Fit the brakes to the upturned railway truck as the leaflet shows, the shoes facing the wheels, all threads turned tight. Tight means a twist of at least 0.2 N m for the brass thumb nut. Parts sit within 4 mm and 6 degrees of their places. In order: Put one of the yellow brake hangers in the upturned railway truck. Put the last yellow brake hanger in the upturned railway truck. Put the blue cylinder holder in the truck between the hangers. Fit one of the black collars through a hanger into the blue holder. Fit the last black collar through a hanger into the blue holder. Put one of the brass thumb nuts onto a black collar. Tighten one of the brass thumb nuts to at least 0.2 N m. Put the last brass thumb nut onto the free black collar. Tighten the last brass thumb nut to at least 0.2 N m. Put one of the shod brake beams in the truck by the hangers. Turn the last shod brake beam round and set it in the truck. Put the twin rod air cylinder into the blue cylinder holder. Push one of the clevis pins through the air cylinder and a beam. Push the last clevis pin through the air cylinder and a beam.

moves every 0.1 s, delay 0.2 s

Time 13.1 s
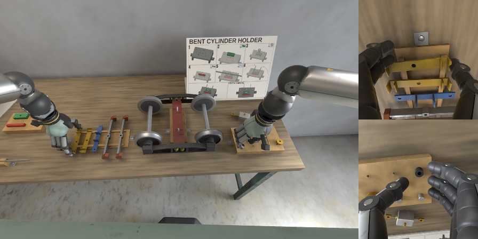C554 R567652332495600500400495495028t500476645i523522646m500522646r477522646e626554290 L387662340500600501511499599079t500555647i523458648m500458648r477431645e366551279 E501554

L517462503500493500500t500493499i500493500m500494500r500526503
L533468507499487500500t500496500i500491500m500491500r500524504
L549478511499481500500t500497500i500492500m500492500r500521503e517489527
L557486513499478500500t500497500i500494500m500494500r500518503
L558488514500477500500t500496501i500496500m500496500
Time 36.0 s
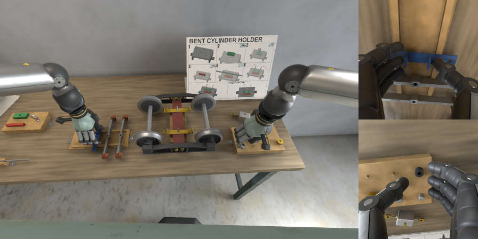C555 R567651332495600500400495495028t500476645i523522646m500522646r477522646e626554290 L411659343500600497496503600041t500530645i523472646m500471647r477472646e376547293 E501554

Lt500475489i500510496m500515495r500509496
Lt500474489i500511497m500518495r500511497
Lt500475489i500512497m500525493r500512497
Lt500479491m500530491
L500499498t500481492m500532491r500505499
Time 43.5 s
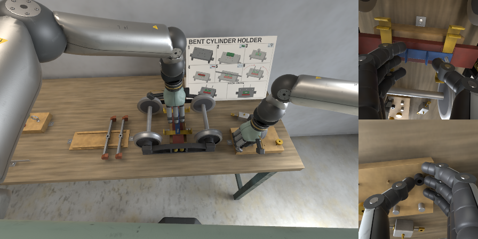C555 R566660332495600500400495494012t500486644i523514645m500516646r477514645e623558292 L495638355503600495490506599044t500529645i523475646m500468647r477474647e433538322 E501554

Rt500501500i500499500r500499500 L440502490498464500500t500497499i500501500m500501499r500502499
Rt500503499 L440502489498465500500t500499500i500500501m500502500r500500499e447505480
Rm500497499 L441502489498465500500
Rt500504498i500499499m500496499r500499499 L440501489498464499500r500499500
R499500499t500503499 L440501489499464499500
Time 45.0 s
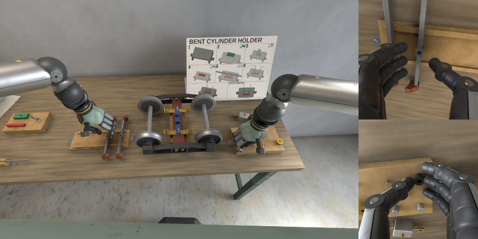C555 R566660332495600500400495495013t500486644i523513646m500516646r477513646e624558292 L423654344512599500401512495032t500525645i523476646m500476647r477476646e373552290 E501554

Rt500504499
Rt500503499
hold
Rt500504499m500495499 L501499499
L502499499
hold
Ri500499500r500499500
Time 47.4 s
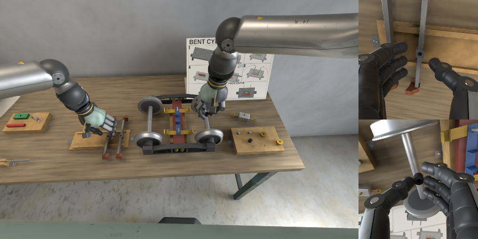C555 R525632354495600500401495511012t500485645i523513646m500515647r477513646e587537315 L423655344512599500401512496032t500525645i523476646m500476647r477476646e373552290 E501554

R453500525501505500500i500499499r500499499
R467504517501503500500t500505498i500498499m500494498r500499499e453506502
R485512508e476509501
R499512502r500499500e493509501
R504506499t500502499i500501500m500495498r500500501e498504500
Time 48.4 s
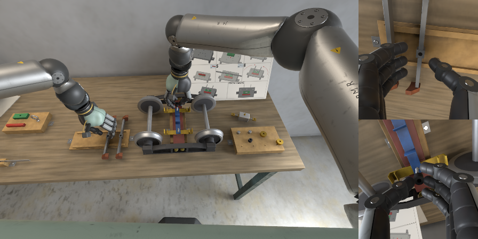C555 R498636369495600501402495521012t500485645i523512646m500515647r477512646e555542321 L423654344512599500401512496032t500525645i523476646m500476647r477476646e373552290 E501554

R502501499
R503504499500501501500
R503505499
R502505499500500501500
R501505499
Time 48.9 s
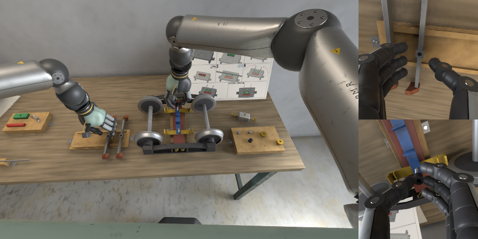C555 R498637369495600501402495521012t500485645i523512646m500515647r477512646e556542321 L423654344512599500401512496032t500525645i523476646m500476647r477476646e373552290 E501554

R501505498
R501504498
R502505498
R502505499
R501505499
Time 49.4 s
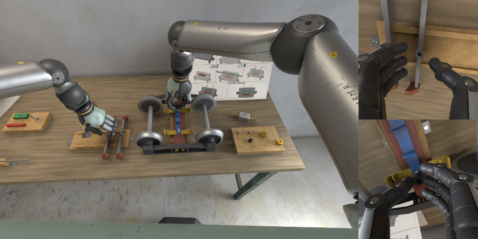C555 R499640369494600501402494521012t500485645i523512646m500515647r477512646e556544321 L423654344512599500401512496032t500525645i523476646m500476647r477476646e373552290 E501554

R501505499
R501505499
R501505499
R501504498
R502502498
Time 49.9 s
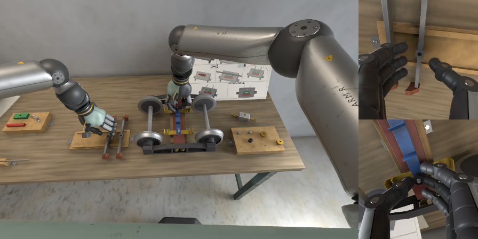C555 R499643369494600501402494521012t500485645i523512646m500515647r477512646e556546321 L423654344512599500401512496032t500525645i523476646m500476647r477476646e373552290 E501554

R501499499
hold
hold
hold
R502499498
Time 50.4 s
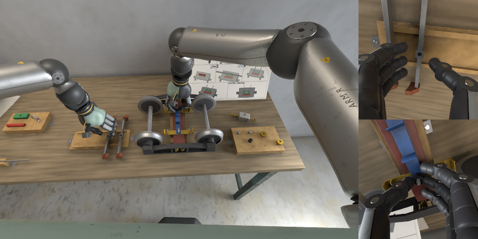C555 R499645369494600501402494521012t500485645i523512646m500515647r477512646e555547321 L423654344512599500401512496032t500525645i523476646m500476647r477476646e373552290 E501554

hold
Rm500497499
Rt500501500m500499500
Rt500499500m500501500
Ri500501500r500501500
Rt500499500m500501500
Rt500499500i500502500r500502500
Rt500498500i500503500m500502500r500503500
Rt500494500i500506500m500505500r500506500
Ri500506500r500506500
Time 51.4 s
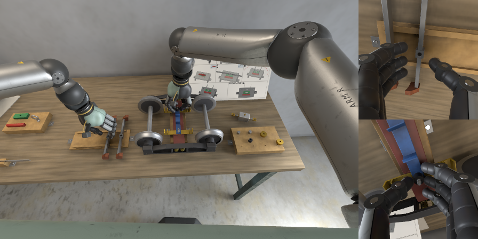C555 R499644369494600501402494521016t500483645i523514646m500517647r477514646e556547321 L423654344512599500401512496032t500525645i523476646m500476647r477476646e373552290 E501554

Rm500503499r500505500
hold
hold
hold
R501492499
R501484498i500501500r500501500
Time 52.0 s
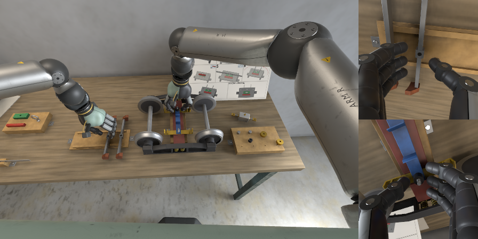C555 R499644369494600501402494521025t500478645i523520646m500521646r477520646e556547321 L423654344512599500401512496032t500525645i523476646m500476647r477476646e373552290 E501554

R509477495500499500500t500498499i500502500m500502500r500503500
R520475490500498500500i500502500
R535481486500497500500
R548492480499496500500t500499500
R556498477499495500500e554494490
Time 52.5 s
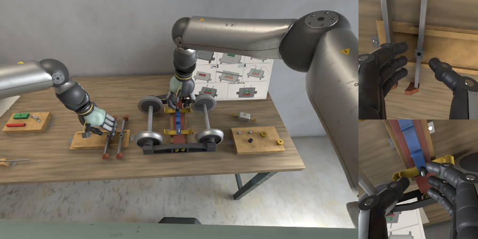C555 R503636367494600501402494520027t500477645i523522646m500522646r477522646e562542321 L424654344512599500401512496032t500525645i523476646m500476647r477476646e374552290 E501554

R557500476500495500500e553493486
R556500477500495500500
R555499477500494500500
R556500477499494499500
R556499477499495499500
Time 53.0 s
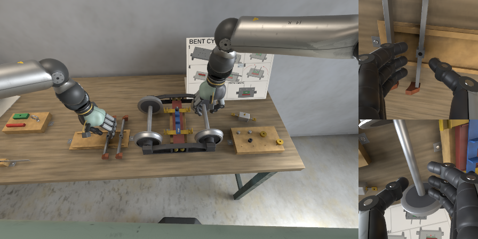C555 R530634356494600501401494511029t500476645i523522646m500523646r477523646e591538314 L423654344512599500401512496032t500525645i523476646m500476647r477476646e373552290 E501554

R556500477500495500500
R556500477500495500500e540499468
R553507478500495500500e534500469
R548517480500495500500e529508472
R536528485500497499500
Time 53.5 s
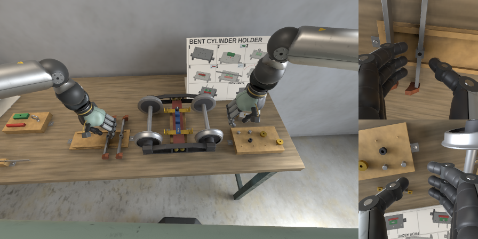C555 R561634345494600501400494501029t500476645i523522646m500523646r477523646e617537298 L423654344512599500401512496032t500525645i523476646m500476647r477476646e373552290 E501554

R521536492500498499500
R509534497
R502524499
R500512499
hold
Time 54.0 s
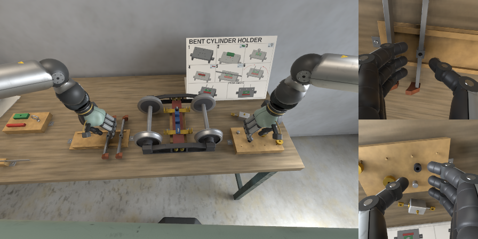C554 R577649339495600500400495495029t500476645i523522646m500523646r477523646e626544290 L423654344512599500401512496032t500525645i523476646m500476647r477476646e373552290 E501554

hold
hold
R499507499
R498515500500501500500t500501500i500499500m500499500r500499500
R499517500t500505500i500495500m500495500r500496500
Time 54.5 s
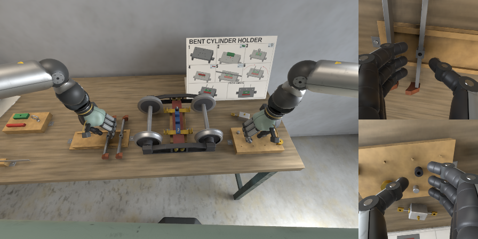C554 R577652339495600500400495495029t500476645i523522646m500523646r477523646e626546290 L423654344512599500401512496032t500525645i523476646m500476647r477476646e373552290 E501554

R500514499t500508500i500492500m500492500r500492500
R500508498t500511500i500490500m500490500r500490500
R500503499t500502500i500499500m500499500r500499500
Rt500505498i500498499m500498499r500498499
Rt500505498i500498499m500497499r500498499
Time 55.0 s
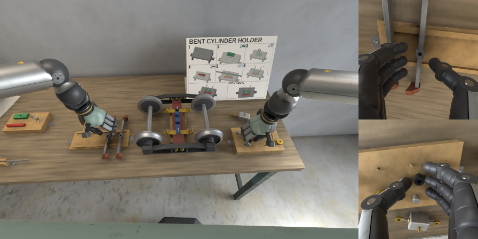C555 R577659338495600500400495496016t500483645i523515647m500516647r477516646e625550292 L423654344512599500401512496032t500525645i523476646m500476647r477476646e373552290 E501554

hold
hold
Rm500496499
hold
R500498499
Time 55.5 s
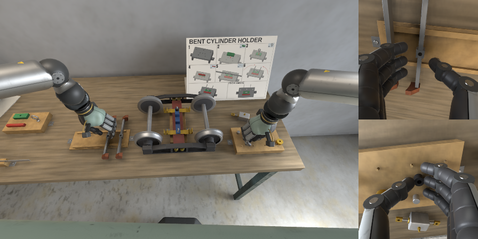C554 R577660339495600500400495496012t500486644i523512646m500516647r477513646e624550292 L423654344512599500401512496032t500525645i523476646m500476647r477476646e373552290 E501554

R500491499m500495499
R499481499i500499500e501488499
R497467498
R493455498500499500500m500495498
R484449499500498500500r500499500
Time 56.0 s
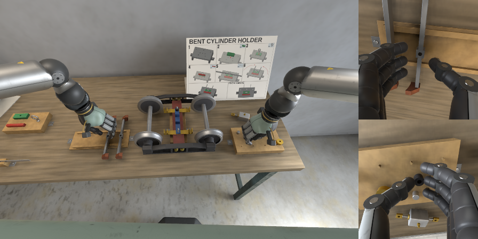C555 R576656339495600500400495496012t500486644i523512646m500516647r477513645e625548291 L423654344512599500401512496032t500525645i523476646m500476647r477476646e373552290 E501554

R474449500499497500500
R462457500499496500500e479476517
R451467501499495500500e469476525
R443479501500495500500e461476529
R440488501500494500500e456482531
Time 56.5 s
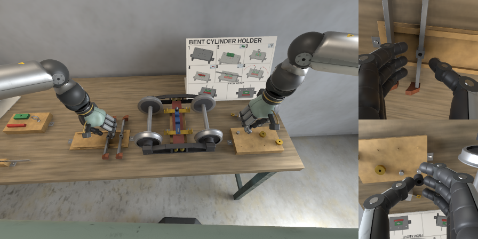C554 R565632339494600500401494491012t500486644i523511646m500515647r477512645e622536293 L423654344512599500401512496032t500525645i523476646m500476647r477476646e373552291 E501554

R441495500500494500500e454491530
R440498501500494500500
R440500500500494500500
R441500500500494500500
R441500501500494501500e447501519
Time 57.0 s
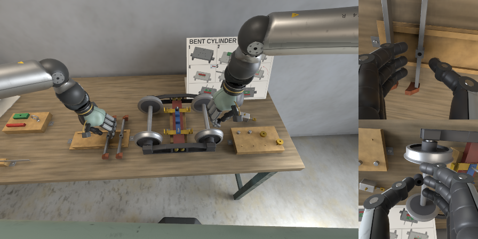C555 R533625340495600499402495481012t500486644i523511646m500515647r477512645e599528308 L423654344512599500401512496032t500525645i523476646m500476647r477476646e373552290 E501554

R443503501500494501500e447502515
R456515501500495500500m500495498
R473527500501497500500
R488527499501499501500
R498519499
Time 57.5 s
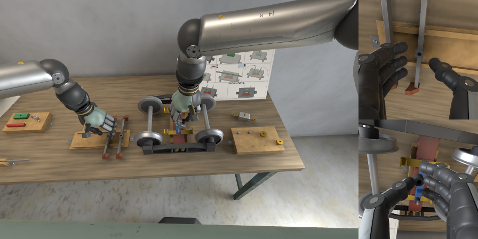C555 R503628341496600498405496470012t500486644i523511646m500515647r477512645e572530318 L423654344512599500401512496032t500525645i523476646m500476647r477476646e374552290 E501554

R502509499
hold
hold
R500499499
hold
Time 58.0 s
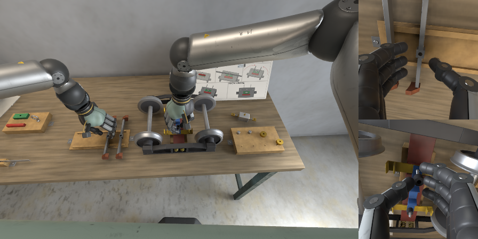C555 R500638341495600499405495470012t500486644i523511646m500515646r477512645e568536320 L423654344512599500401512496032t500525645i523476646m500476647r477476646e373552290 E501554

R502501500499500503500
R503503500499500505500
R503504499
R501504498500500502500
R500505499
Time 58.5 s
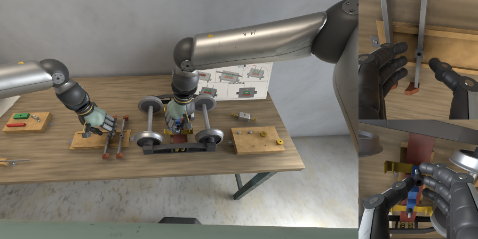C555 R500638341492600498405491470012t500486644i523511646m500515646r477512645e571537319 L423654344512599500401512496032t500525645i523476646m500476647r477476646e374552290 E501554

R501505499
R501505499
R501505499
R501505499
R501505499
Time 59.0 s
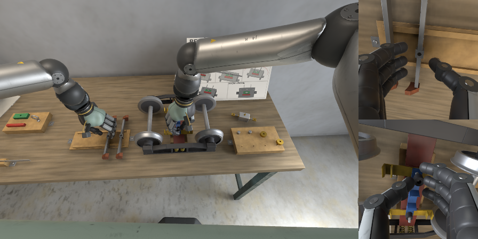C555 R500641341490599498405490470012t500486644i523511646m500515646r477512645e572539320 L423654344512599500401512496032t500525645i523476646m500476647r477476646e373552290 E501554

R501505499
R501505499
R501503499
hold
hold
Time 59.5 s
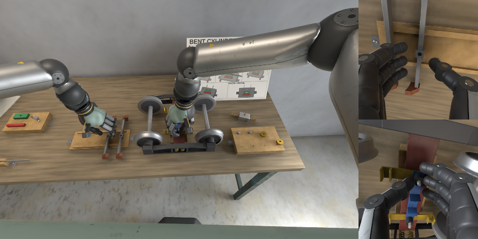C555 R500645341490599498405490470012t500486644i523511646m500515646r477512645e571542320 L423654344512599500401512496032t500525645i523476646m500476647r477476646e373552290 E501554

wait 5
Rt500502500
Rt500501500m500498500
Rt500499500m500501500
Ri500501500r500501500
Rt500499500i500502500m500501500r500502500
Rt500499500m500501500
Rt500497500i500503500m500503500r500503500
Rt500496500i500504500m500504500r500504500
Rt500496500i500506500m500503500r500504500
Rt500496501i500505501m500501500r500504501
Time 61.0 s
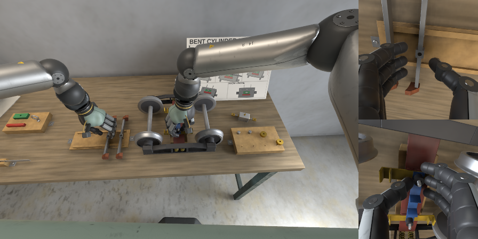C555 R500645341490599498405490470016t500484644i523513646m500518647r477514645e571542320 L423654344512599500401512496032t500525645i523476646m500476647r477476646e373552290 E501554

R501498499i500504501r500503501
R501491499
R502481498500499500500t500498500i500502500m500501500r500502500
R505469498500496500500t500495500i500505500m500504500r500505500
R511462499500491500500t500492500i500508500m500507500r500508500
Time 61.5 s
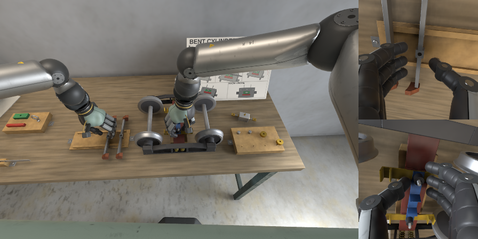C555 R500643341490599498405490470023t500479645i523519646m500520647r477519646e571541320 L423654344512599500401512496032t500525645i523476646m500476647r477476646e373552290 E501554

R527467500500477499500
R544480501500462499500i500504500
R552491502501455499500e526479488
R554497502501453499500e524480487
R553499501501453499500
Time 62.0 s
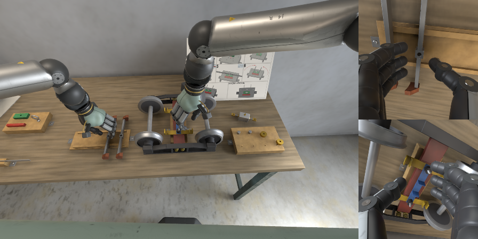C554 R511628342492600495421491440037t500472645i523527646m500527647r477527646e580529316 L423654344512599500401512496032t500525645i523476646m500476647r477476646e374552290 E501554

R553499501501452499500
R553499501502452499500
R553499501502453500500e526496486
R553499501501453500500e531506486
R554500502502453500500e530506484
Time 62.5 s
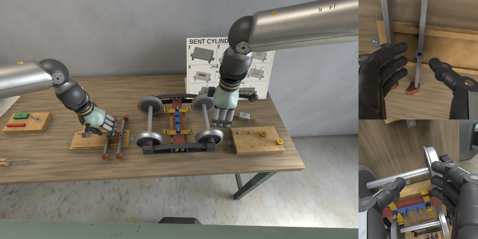C555 R540627343499600493497493400038t500471645i523528646m500527647r477528646e594520308 L423654344512599500401512496032t500525645i523476646m500476647r477476646e373552290 E501554

R554500502502453500500e531507482
R553499501502453500500e529506481
R553503500501452500500
R552508501501453500500
R547521502502458500500e523519485
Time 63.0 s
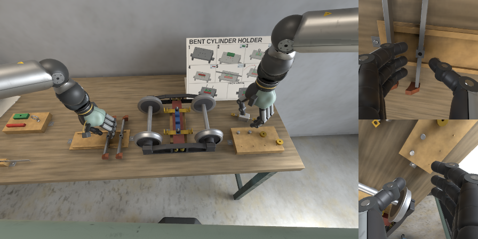C555 R568628345503600497575495434039t500471645i523528646m500527647r477528646e612523298 L423654344512599500401512496032t500525645i523476646m500476647r477476646e373552290 E501554

R539535501501465500500e524539490
R527544500500476500500e516543497
R514542500501488500500e507537502
R504532499501495500500e501525504
R500521499e499514504
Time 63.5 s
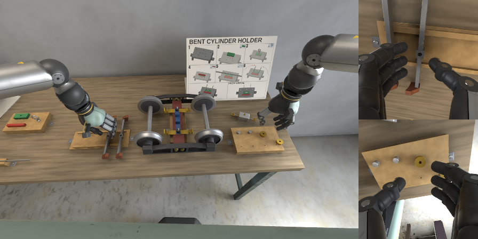C554 R591642346503600499600497497039t500471645i523528646m500527647r477528646e624536291 L423654344512599500401512496032t500525645i523476646m500476647r477476646e373552290 E501554

R499509499
R499502499
hold
hold
R499507499500503500500
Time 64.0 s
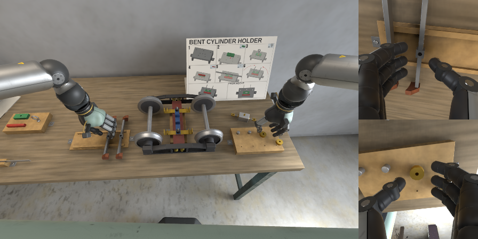C555 R592653346503600500600497502039t500471645i523528646m500527647r477528646e625544291 L423655344512599500401512496032t500525645i523476646m500476647r477476646e373552290 E501554

R498514499500505500500t500502500i500499500m500498500r500499500
R498516498500504500500t500505500i500495500m500495500r500495500
R499514499t500509500i500492500m500491500r500492500
R500508499t500511500i500489500m500489500r500490500
R500502499t500505500i500495500m500495500r500495500
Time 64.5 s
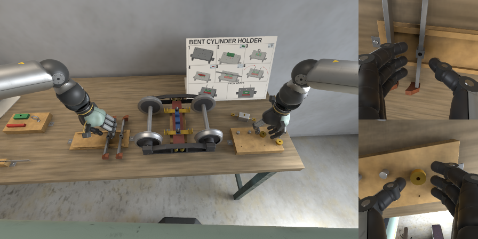C555 R591658346503600500600497497035t500473645i523526646m500526647r477526646e624546293 L423655344512599500401512496032t500525645i523476646m500476647r477476646e373552290 E501554

Rt500500499i500495500m500500499r500495500
R500500499t500506497i500498499m500495498r500498499
Rt500518493i500493497m500489496r500493497
Rt500527487i500488495m500483494r500488495
Rt500528486i500487495m500480493r500488495
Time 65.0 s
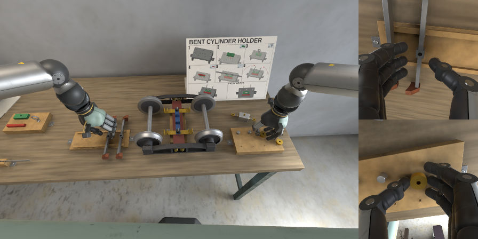C554 R591660346503600500600497497024t500479645i523517646m500520647r477517646e623547293 L423655344512599500401512496032t500525645i523476646m500476647r477476646e373552290 E501554

Rt500523488m500475491r500492497
R500498498t500515494i500498500m500472490r500498500
R500490498t500507498i500503502m500478494r500503502
R499479499t500501501i500507503m500481495r500507503
R492465501500498500500t500499501i500508503m500483495r500508503
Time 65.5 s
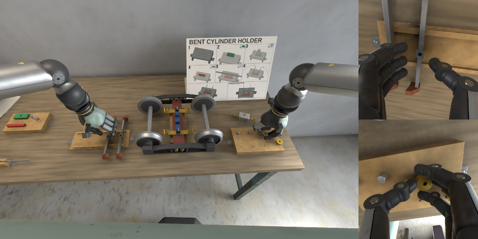C555 R591660346503600500600497497019t500490641i523503641m500527648r477504641e623547293 L423655344512599500401512496032t500525645i523476646m500476647r477476646e373552290 E501554

R483458503500495500500t500499500i500507502r500507502
R465462508500491500500m500485495
R450474511499487499500t500505498i500502501r500501501e470485527
R440484514500484499500t500508498e459487534
R438491515500484500500t500509497i500499500r500499500
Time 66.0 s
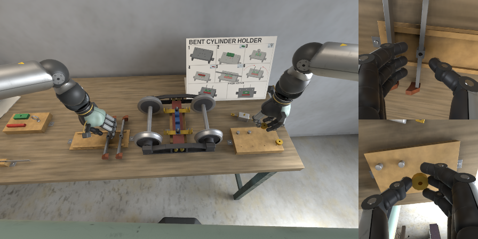C554 R583643348503600500600497504022t500481645i523513645m500521647r477513645e622540294 L423654344512599500401512496032t500525645i523476646m500476647r477476646e373552291 E501554

R439493514500484500500
R440493513500484500500m500488497
R439492513500483500500
R439493514500483501500t500507498
R439493514501484501500
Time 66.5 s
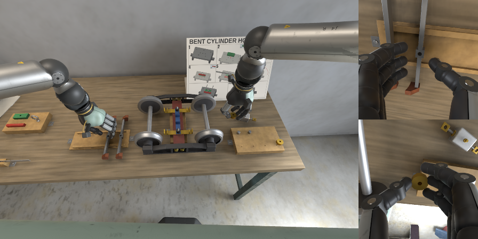C555 R551637356504600501594496533022t500482645i523513645m500521647r477513645e599535310 L423654344512599500401512496032t500525645i523476646m500476647r477476646e373552290 E501554

R440493514501484500500
R439492514500483500500t500506498i500501500m500488496r500501500
R441493514500484500500m500489496
R446494513501485500500
R454496511501487501500
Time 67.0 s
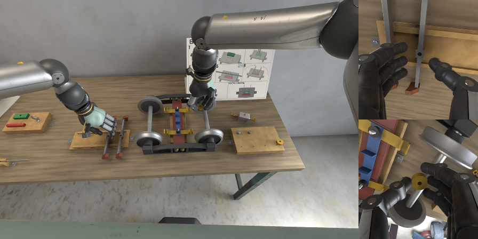C555 R517634364503600501579497561022t500481645i523512645m500521647r477513645e569534319 L423654344512599500401512496032t500525645i523476646m500476647r477476646e373552290 E501554

R474505506501492501500
R492513501
R502510499t500509497i500499500m500487496r500499500
Rt500507498m500488496
R502499499
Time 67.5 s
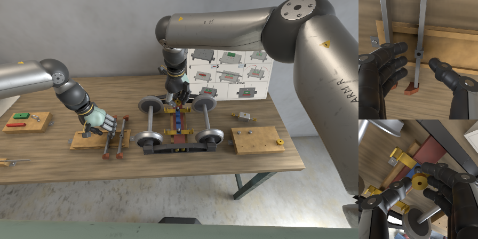C555 R498636368503600502567497574022t500481645i523513645m500521647r477514645e549537319 L424654344512599500401512496032t500525645i523476646m500476647r477476646e374552290 E501554

hold
Ri500501500m500489497r500501500
R500501498500500499500
R500503497
R500505496500500498500
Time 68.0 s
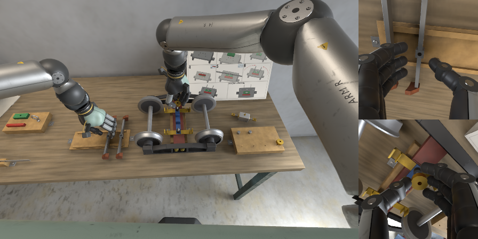C555 R498637369502600503567496574022t500481645i523513645m500521647r477513645e548538319 L423654344512599500401512496032t500525645i523476646m500476647r477476646e374552290 E501554

R500505497
R500505498
R501504499
R501504498
R501503498
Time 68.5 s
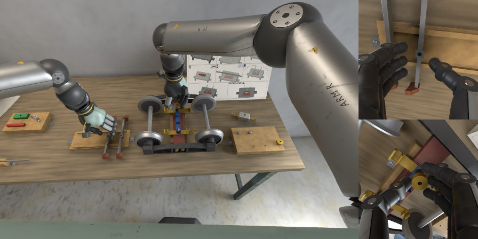C555 R497639368505600502567495574022t500482645i523513645m500521647r477514645e546539319 L423654344512599500401512496032t500525645i523476646m500476647r477476646e374552290 E501554

Rt500506498m500488496
R501499498t500508498i500499500m500486496r500498500
hold
R501499499i500498500
Rt500508497m500486495
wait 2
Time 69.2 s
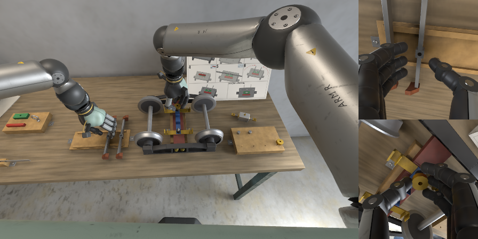C555 R497641368505600502567495574021t500482645i523512645m500521648r477512645e546540319 L423654344512599500401512496032t500525645i523476646m500476647r477476646e373552290 E501554

R501499500500523500500t500505498i500501500m500487496r500501500
R501500500500547501500t500504499m500488497
R501500500500555501500t500505499e493513500
R502500500500555500500t500506498m500487496e490508499
R501500499500555500500t500508497i500499500r500499500e491505499
R502499499500556501500t500508497m500487496e495503499
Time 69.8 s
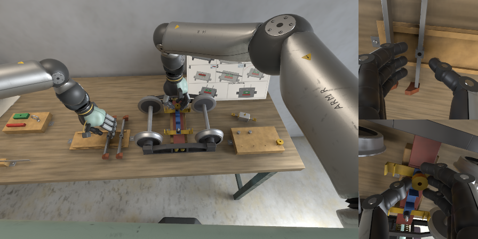C555 R498641369505600500596495529022t500481645i523512645m500521647r477513645e545544320 L423654344512599500401512496032t500525645i523476646m500476647r477476646e373552290 E501554

R502499499500556501500t500509497m500486496e497504499 Le501501503
R502500499500556501500t500510497i500499500r500499500e499503499
R502499498499555501500t500509497e502502500
R502499498499555501500t500507498m500487496
R502500498500555501500t500506498m500488496e507503501
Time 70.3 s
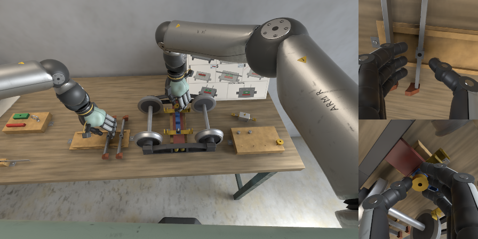C555 R498640369503600496573495432020t500483645i523511645m500521648r477512645e544544320 L423654343512599500401512496032t500525645i523476646m500476647r477476646e373552290 E501554

R502499497500555500500t500505498i500501500r500501500
R502499497500555501500e510501501
R501500497500555501500t500504499m500489497e510501501 Le501503503
R501500497500555501500t500506498m500487496e509502500
R501499497499556501500t500507498
